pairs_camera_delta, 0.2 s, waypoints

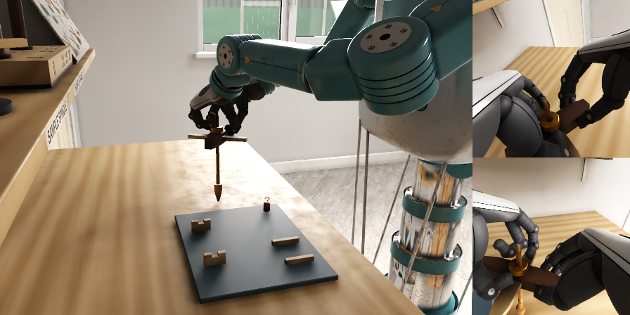R -28 -61 917, -21 92 -31, -94 -11 33, 19, tips 16 29 124, 24 63 126, 6 63 125. L -38 -55 881, 20 74 64, 90 12 -43, 22, tips 16 -21 107, 17 -73 108, 6 -44 70. Base. Camera 388, 1 -95 -33

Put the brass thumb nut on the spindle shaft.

R: position x=+0 y=-1 z=+0 rotation rx=-0.1 ry=+0.0 rz=+0.0 grip=-15 thumb thumb_x=+3 thumb_y=+26 thumb_z=-10 index index_x=-3 index_y=-16 index_z=-6 middle middle_x=-1 middle_y=-9 middle_z=-4 | L: position x=-1 y=-12 z=-17 rotation rx=+0.3 ry=+0.0 rz=-0.2 grip=-1 thumb thumb_x=+0 thumb_y=+0 thumb_z=+0 index index_x=+0 index_y=+0 index_z=+0 middle middle_x=+0 middle_y=+0 middle_z=+3
